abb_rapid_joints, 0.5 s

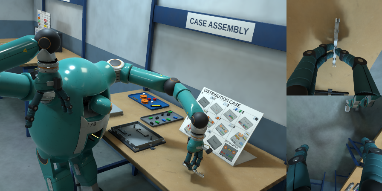R joints 119 110 -70 113 122 -115 -53, 298 -400 381, 1 0 -100, 0 100 0, 126, tips 0 -75 146, 12 74 147, -12 74 147. L joints 90 40 -78 64 -91 81 -62, 590 153 45, 0 0 -100, -24 -97 0, 1, tips 0 10 145, 12 -8 146, -12 -8 147. Torso joints 468. Base. Camera 977 -941 780, -50 80 -34, 82 56 9
T_ROB_R: MoveAbsJ [118.9,109.8,-69.7,113.0,122.1,-114.9,-53.2], vmax, fine, tool0;
T_ROB_R: g_MoveTo 126.1;
T_ROB_R: Set_thumb [0.0,-74.9,145.6];
T_ROB_R: Set_index [11.5,73.7,146.7];
T_ROB_R: Set_middle [-11.5,73.7,146.7];
T_ROB_L: MoveAbsJ [90.1,39.9,-77.7,63.7,-90.9,80.7,-61.7], vmax, fine, tool0;
T_ROB_L: g_MoveTo 0.8;
T_ROB_L: Set_thumb [0.0,9.9,145.0];
T_ROB_L: Set_index [11.5,-7.8,146.5];
T_ROB_L: Set_middle [-11.5,-8.0,146.5];
Set_torso [467.6];
Set_base [0.0,0.0,0.0];

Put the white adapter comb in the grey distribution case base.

T_ROB_R: MoveAbsJ [118.8,109.7,-69.8,113.0,122.0,-114.8,-53.2], vmax, fine, tool0;
T_ROB_R: Set_index [11.5,73.6,146.8];
T_ROB_R: Set_middle [-11.5,73.6,146.8];
T_ROB_L: MoveAbsJ [91.9,49.7,-78.3,95.8,-90.5,81.8,-45.5], vmax, fine, tool0;
T_ROB_L: g_MoveTo 0.0;
T_ROB_L: Set_thumb [0.0,3.4,142.6];
T_ROB_L: Set_index [11.5,-2.8,144.9];
T_ROB_L: Set_middle [-11.5,-2.9,144.9];
Set_base [-0.1,0.0,0.0];
